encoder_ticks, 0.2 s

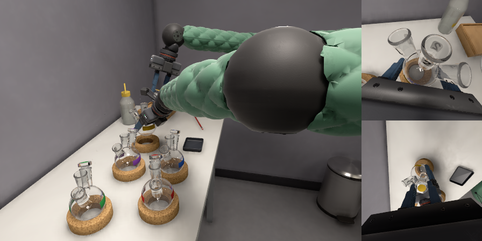R joints 82 42 -75 82 85 -77 95, 973 -256 225, 27 26 -93, -79 -50 -36, 29. L joints 91 6 -110 69 58 -40 -121, 1016 -205 92, 63 -31 -71, -45 -89 -1, 84. Torso joints 659. Camera 664 521 463, 25 -88 -41, -96 -26 -3
2983,2530,1193,2978,3010,1177,3128,29,3082,2113,793,2829,2706,1598,669,84,659

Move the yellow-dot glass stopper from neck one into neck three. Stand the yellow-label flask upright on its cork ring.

2966,2542,1201,2998,3007,1204,3136,11,3078,2115,798,2824,2725,1607,655,66,659
